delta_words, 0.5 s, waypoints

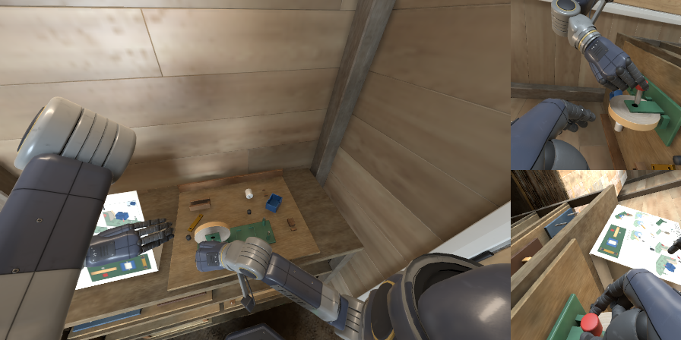R -137 575 234, -13 82 56, -97 0 -23, 9, tips 16 31 124, 17 63 125, 6 45 63, -10 43 56, -22 41 51. L -295 458 232, 9 71 70, -98 19 -6, 96, tips 15 12 123, 21 -106 124, 4 -106 125, -13 -107 122, -28 -104 102. Base. Camera 1513, 0 66 75, 100 0 0

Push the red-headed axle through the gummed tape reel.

R away 4 tipaway 1 cw 1 close 9t502520493i502482493m500500500r500500500l500500500 L right 0 B500500500
